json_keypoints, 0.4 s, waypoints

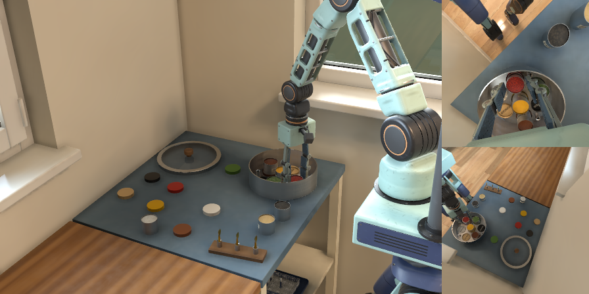R 395 -165 58, 0 0 -100, 43 90 0, 53. Base. Camera -254 1245 990, 48 -74 -47, -85 -52 -5
{"arm": {"points": [394.6, -164.7, 178.0, 379.3, -197.3, 57.9, 410.5, -131.7, 58.1]}, "base": [0.0, 0.0, 0.000]}

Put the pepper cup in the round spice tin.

{"arm": {"points": [389.4, -137.0, 222.6, 380.2, -171.8, 102.6, 399.6, -101.8, 102.7]}}
